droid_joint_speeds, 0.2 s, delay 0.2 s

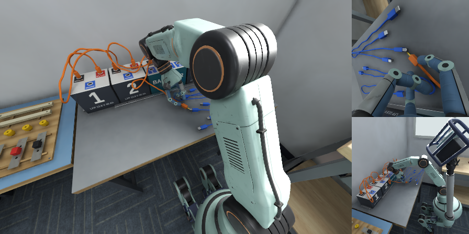R joints -7 20 77 -17 101 -24, 434 -13 46, -49 -32 -81, 68 44 -59, 36, tips 0 28 102, 21 12 147, -21 12 146. Torso joints 34. Base. Camera 86 180 448, 54 -24 -81, -41 -91 0

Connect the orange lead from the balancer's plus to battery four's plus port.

[0.00, 0.00, 0.06, 0.00, -0.06, 0.02, 0.75, 0.000, 0.000, 0.000, 0.000, 0.000, 0.000, 0.000, 0.000, 0.000, 0.000, 0.000, 0.000, 0.00]
